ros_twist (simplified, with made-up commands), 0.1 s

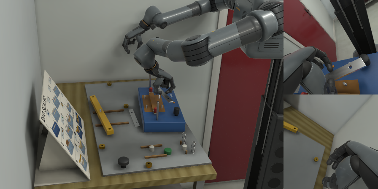R 559 -401 209, 0 0 -100, 100 -1 0, 30, tips 16 24 123, 26 70 125, 6 69 125, -13 40 67. L 422 -36 132, 0 0 -100, 86 51 0, 7, tips 17 -29 108, 25 -61 110, 6 -45 64, -14 -42 56. Base. Camera 591 1430 840, -4 -90 -44, -100 3 3

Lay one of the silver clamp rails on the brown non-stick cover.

right_twist: {linear: {x: 0.000, y: 0.000, z: 0.000}, angular: {x: 0.00, y: 0.00, z: 0.00}}
right_gripper: {position: 0.029}
right_thumb: {thumb_x: 0.000, thumb_y: 0.000, thumb_z: 0.000}
right_index: {index_x: 0.000, index_y: 0.000, index_z: 0.000}
right_middle: {middle_x: 0.000, middle_y: 0.000, middle_z: 0.000}
right_ring: {ring_x: 0.000, ring_y: 0.000, ring_z: 0.000}
left_twist: {linear: {x: 0.017, y: -0.119, z: -0.095}, angular: {x: -0.04, y: 0.02, z: -0.77}}
left_gripper: {position: 0.000}
left_thumb: {thumb_x: 0.000, thumb_y: 0.000, thumb_z: 0.000}
left_index: {index_x: 0.000, index_y: 0.000, index_z: 0.000}
left_middle: {middle_x: 0.000, middle_y: 0.000, middle_z: 0.000}
left_ring: {ring_x: 0.000, ring_y: 0.000, ring_z: 0.000}
cmd_vel: {linear: {x: 0.000, y: 0.000}, angular: {z: 0.00}}
